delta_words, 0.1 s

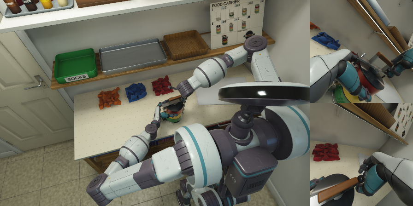R 193 1017 776, 1 100 0, 46 0 89, 39, tips 21 29 153, 34 88 155, 9 88 155. L 90 1099 728, 86 26 45, 46 0 -89, 113, tips 22 5 154, 30 -129 154, 6 -127 155. Base. Camera 2036, -2 81 58, 100 2 0

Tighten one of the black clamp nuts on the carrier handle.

R right 0 open 4t500497500i500501500m501502500 L near 1 tipaway 0 close 15t501487502i500511503m500505501 B500500500
